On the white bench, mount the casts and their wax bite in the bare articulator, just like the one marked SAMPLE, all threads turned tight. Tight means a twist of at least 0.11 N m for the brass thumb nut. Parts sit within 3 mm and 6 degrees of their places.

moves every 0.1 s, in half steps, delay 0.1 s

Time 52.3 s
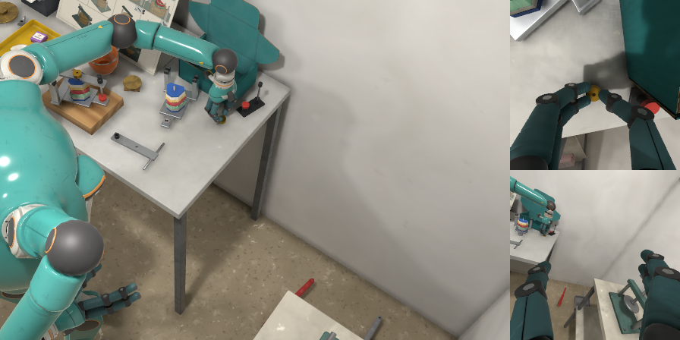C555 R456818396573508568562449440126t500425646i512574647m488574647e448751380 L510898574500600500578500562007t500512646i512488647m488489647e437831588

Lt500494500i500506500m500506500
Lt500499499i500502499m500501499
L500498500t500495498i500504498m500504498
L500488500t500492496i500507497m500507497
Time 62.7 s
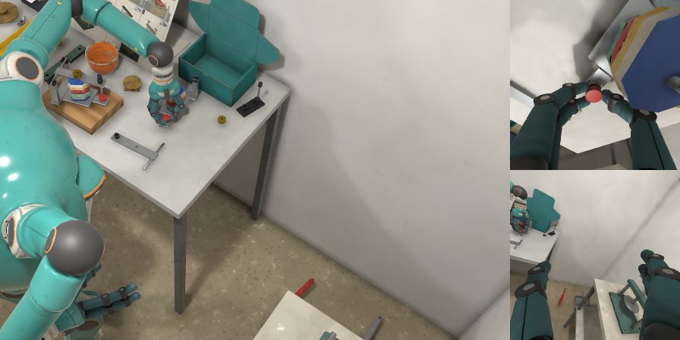C555 R456818396573508568562449440126t500425646i512574647m488574647e448751380 L469896565506598484594499533014t500516646i512483647m488487646e400827610

L500514500
L500512500
hold
hold
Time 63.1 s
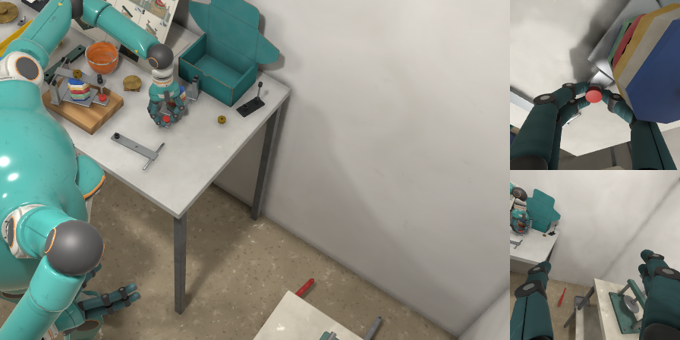C555 R456818396573508568562449440126t500425646i512574647m488574647e448751380 L469898565506598483594499533014t500516646i512483647m488487646e400827610

L500506500
hold
Lt500491497i500508498m500505499
Lt500497499i500503500m500502500
L500504500t500501500i500499500m500499500
L500502500t500502500i500498500m500498500
L500498500t500503500i500496500m500497500
L499482502t500504500i500496500m500495500
L499464502t500511500i500490500m500488500
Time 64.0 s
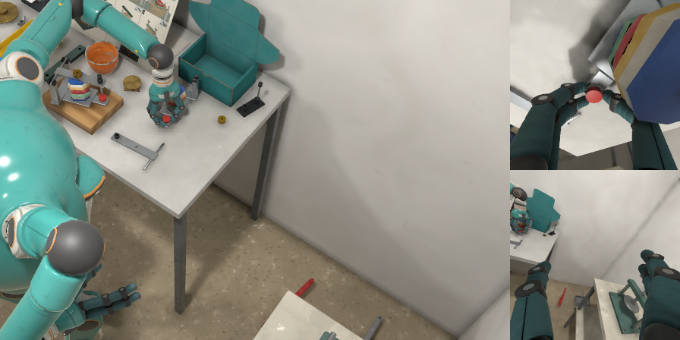C555 R456818396573508568562449440126t500425646i512574647m488574647e448751380 L469897566506598483594500533021t500520646i512480647m488483647e400827610

L498460504t500509500i500493500
L498466504t500506500m500492500
L499478502
hold
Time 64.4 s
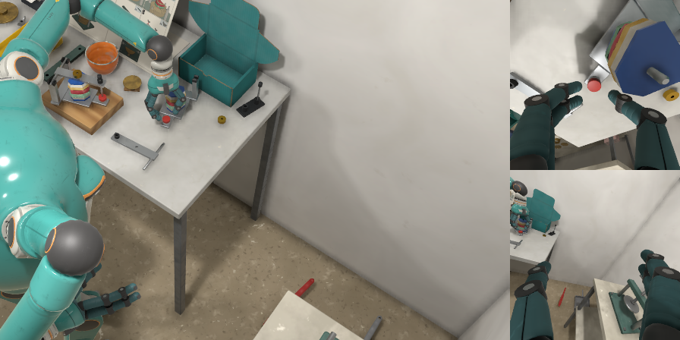C555 R456818396573508568561448440126t500425646i512574647m488574647e448751380 L468889566507598484594499533038t500528646i512473647m488473647e399823610

hold
hold
L492478507503516499500t500504500i500496500m500496500e492478503
L483456514506532496500
L479448512510544493500
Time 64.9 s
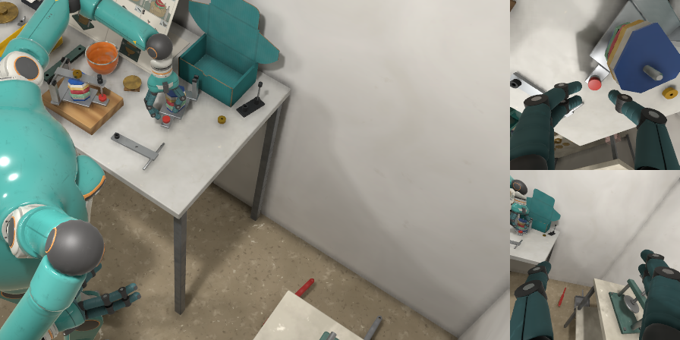C555 R456818396573508568562449440126t500425646i512574647m488574647e448751380 L467886567506599484597498526041t500530646i512472647m488472647e397819611

L479452503513552491500
L480460495517554488500
L484468488519554487500
L483474484518554489500
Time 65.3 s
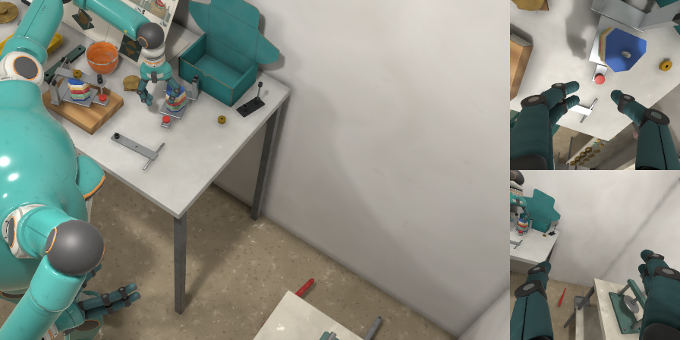C555 R456818396573508568561449440126t500425646i512574647m488574647e448751380 L463877568510599492599489487046t500532646i512469647m488469647e394814611

L485478480518554489500
L486482478519554491500
L488488474519554493500
L488492473516554494500
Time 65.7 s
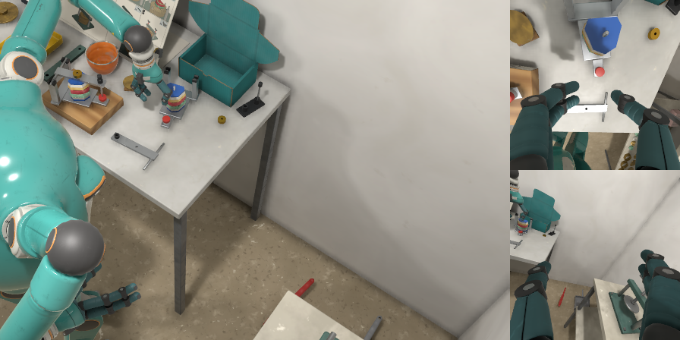C555 R456818396573508568561449440126t500425646i512574647m488574647e448751380 L460872564516599501584487447046t500532646i512469647m488469647e394812611

L487496470514556498500
L486500469514556502500
L486506467513556506500
L488510468509556509500e527504495
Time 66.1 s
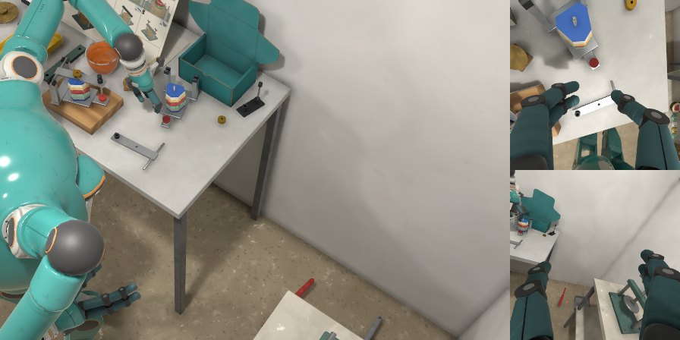C555 R456818396573508568561449440126t500425646i512574647m488574647e448751380 L457872557518598504555493417046t500532646i512469647m488469647e398814610

L488514468508556510500
L487518470506556511500
L486524469504556515500
L484530473504556515500
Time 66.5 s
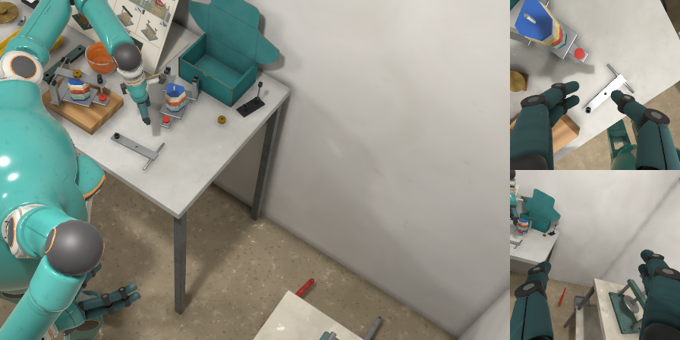C555 R456818396573508568562449440126t500425646i512574647m488574647e448751380 L454875551512599503516501401046t500532646i512469647m488469647e404816609

L484536473502556514500
L480546476500556513500
L478554481499554513500
L477556487498546508500
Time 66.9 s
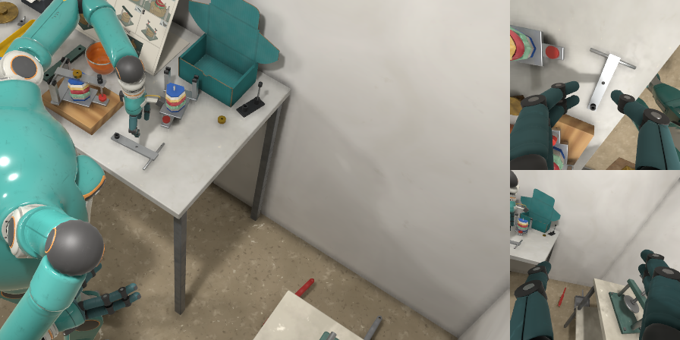C555 R456818396573508568562449440126t500425646i512574647m488574647e448751380 L449884545502600501474502404046t500532646i512469647m488469647e409823607

L479550493498536504500
L488530497499520502500
L496510498500506500500
L500502500
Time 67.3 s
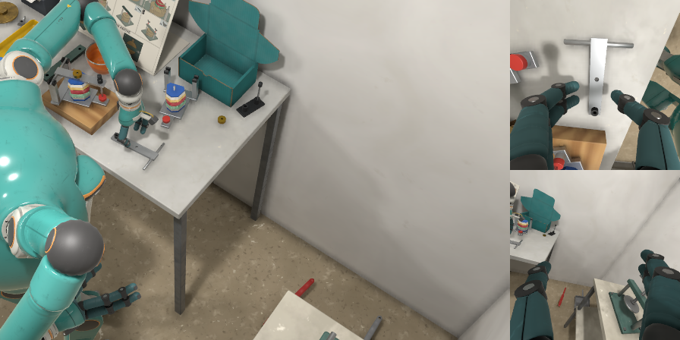C555 R456818396573508568561449440126t500425646i512574647m488574647e448751380 L446892544499600500453500412046t500532646i512469647m488469647e408827607

hold
hold
L498516499t500495500i500504500m500504500
L497530497t500496499i500503499m500502500
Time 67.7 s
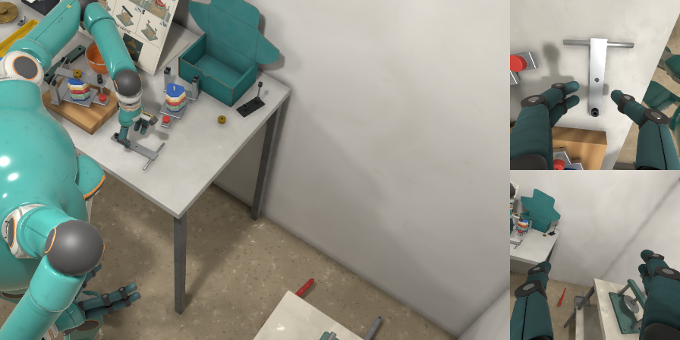C555 R456818396573508568561449440126t500425646i512574647m488574647e448751380 L446893543500600500453500412045t500532646i512470647m488470647e408828607

L497534497i500504500m500503500
L498530499t500496499i500503499m500503499
L498528499t500493498i500506499m500506499
L500524500t500499500i500501500m500501500e501508498
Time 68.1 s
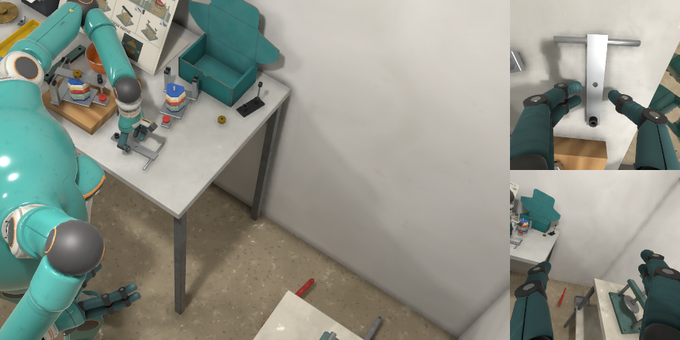C555 R456818396573508568562449440126t500425646i512574647m488574647e448751380 L445900543500600500454500411035t500526645i512474646m488474646e408832607

L500516500t500502501e502502501
Li500497501m500498501
hold
Lt500505502i500497501m500498501
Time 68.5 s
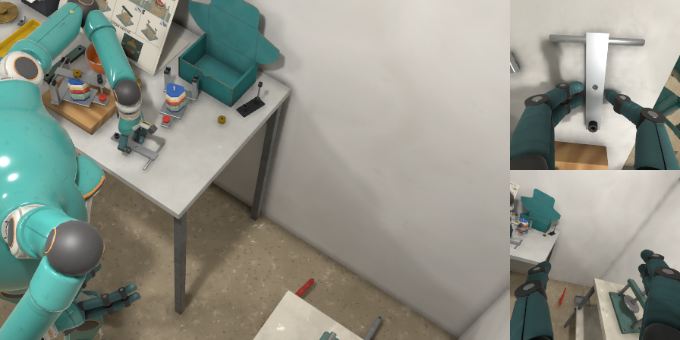C555 R456818396573508568562449440126t500425646i512574647m488574647e448751380 L445901543500600500453500411031t500524644i512476646m488475646e408832607

Lt500499501i500502501m500502501
Lt500498501i500503501m500503501
Lt500497501i500504501m500504501
L500508500t500496500i500505500m500505500
Lt500496500i500505500m500505500
Lt500495500i500505500m500505500
